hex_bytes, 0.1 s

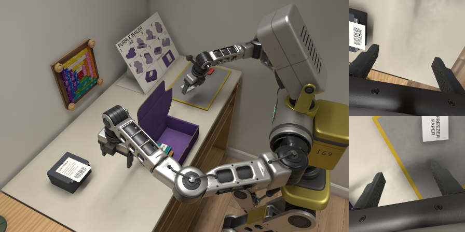R 73 910 1155, -26 93 25, 70 1 72, 77. L -202 808 635, -13 99 6, 89 14 -42, 90. Base. Camera 1010, 0 69 72, 100 0 0

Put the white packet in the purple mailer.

8E38E98857D97E88674288008008008008008002F3800800800
